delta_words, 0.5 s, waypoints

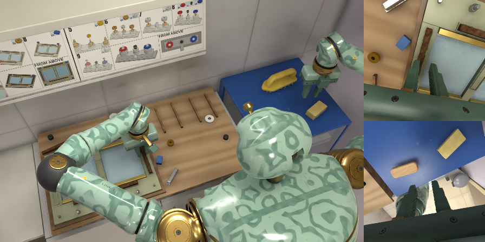R 452 878 764, 0 100 0, 99 0 11, 28. L -127 1009 605, 1 100 1, -91 1 -40, 19. Base. Camera 1938, 1 81 59, 100 -1 0

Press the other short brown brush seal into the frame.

R left 1 down 1 L left 104 up 13 away 16 tipaway 4 ccw 37 tipright 5 B500500500
